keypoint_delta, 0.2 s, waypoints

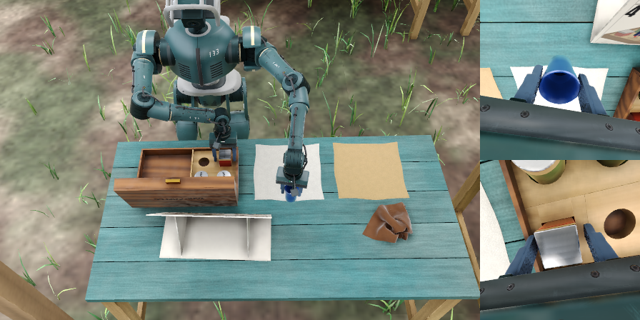R -129 1494 1071, 0 97 -24, -100 0 0, 68. L 129 1406 848, 1 100 0, -97 1 23, 51. Base. Camera 1558, -4 82 58, 100 4 0

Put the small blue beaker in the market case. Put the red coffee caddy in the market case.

R501500499505500500494500500 L500500500504500499496500501 B500500500
